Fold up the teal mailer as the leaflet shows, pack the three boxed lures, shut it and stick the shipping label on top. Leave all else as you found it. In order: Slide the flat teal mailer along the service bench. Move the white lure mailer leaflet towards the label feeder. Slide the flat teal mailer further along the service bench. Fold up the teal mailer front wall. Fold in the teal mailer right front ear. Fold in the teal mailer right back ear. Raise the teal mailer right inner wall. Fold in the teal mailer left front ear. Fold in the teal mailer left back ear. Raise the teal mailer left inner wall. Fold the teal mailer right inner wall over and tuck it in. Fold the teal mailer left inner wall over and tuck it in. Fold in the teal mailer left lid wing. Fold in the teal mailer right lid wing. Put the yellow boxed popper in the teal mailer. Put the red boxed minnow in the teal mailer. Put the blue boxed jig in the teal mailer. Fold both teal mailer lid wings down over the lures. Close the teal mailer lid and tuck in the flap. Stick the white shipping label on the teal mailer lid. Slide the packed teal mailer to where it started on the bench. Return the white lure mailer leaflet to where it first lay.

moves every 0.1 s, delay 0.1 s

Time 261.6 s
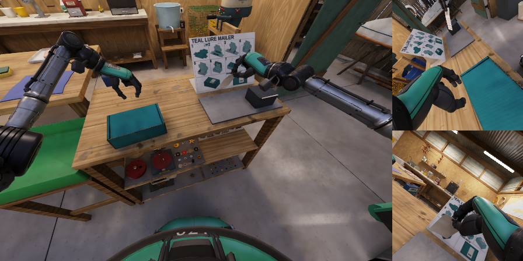C550 R532567382460573556460432561000t515542623i523552625m506553624r490542556l478541551e610558274 L425585372499600499408499460036t515479624i524428625m506428626r490460566l478461559e402556285 E497546

R446503486502500501500
R446504486503501501500
R446505485504502502500
R446505484505503502500
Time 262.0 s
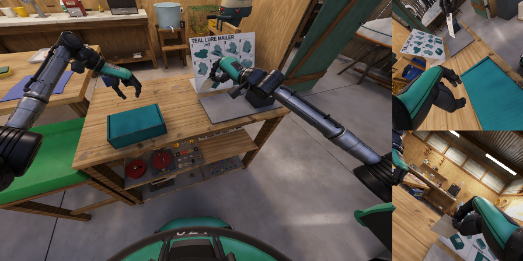C550 R509568376460571557461430560000t515542623i522552626m506552624r490543556l478542551e596575278 L425585372499600499408499460036t515479624i524428625m506428626r490460566l478461559e402556285 E497546

R446506484505503502500
R445506483506503503500
R445507483507503503500e447533491
R446509483507504503500e445529486
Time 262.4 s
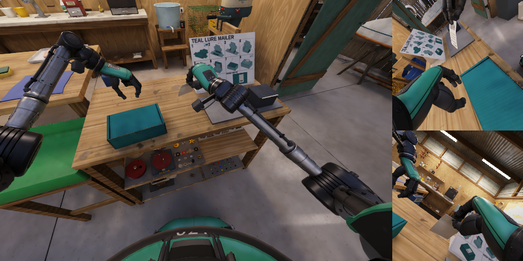C550 R489570370460566563466425556000t515542623i522552626m506552624r490543556l478542551e580587277 L425585372499600499408499460036t515479624i524428625m506428626r490460566l478461559e402556285 E497546

R447510483507504503500e446524484
R447511482507504503500e451517485
R447512483507504503500e454511486
R446513483508505503500e457505489
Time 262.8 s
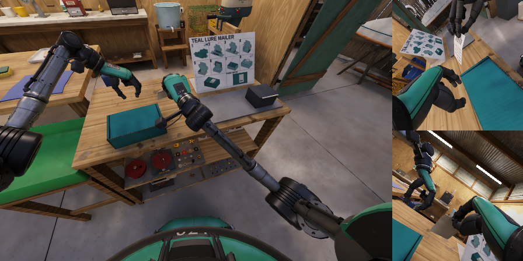C550 R464575362461557572473418550000t515542623i522552626m506552624r490543556l478542551e553598270 L425585371499600499408499460036t515479624i524428625m506428626r490460566l478461559e402556285 E497546

R446514483508505503500e462499496
R447514482508505503500e467493506
R449515483507504503500e469487514
R465510489505503502500e479488513
